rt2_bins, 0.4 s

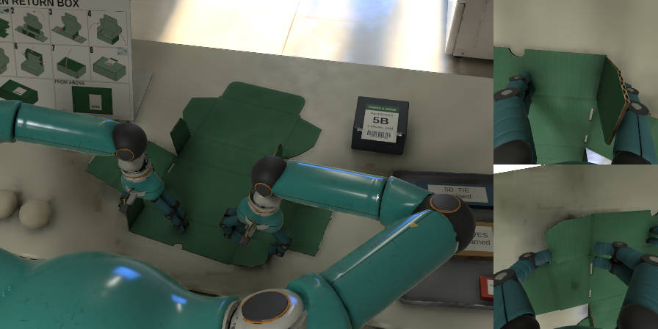R 416 -108 30, 2 20 -98, 13 97 20, 57, tips 0 -43 134, 12 31 131, -12 31 131. L 448 126 15, 0 -2 -100, 13 99 -2, 126, tips 0 75 146, 12 -74 147, -12 -72 147. Base. Camera -245 -333 1061, 63 21 -75, 25 -97 -6

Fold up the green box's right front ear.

0 133 161 141 130 127 128 176 128 125 128 128 125 127 128 125 127 128 128 128 128 128 128 0 128 128 128 128 128 128 128 128 128 128 128 128
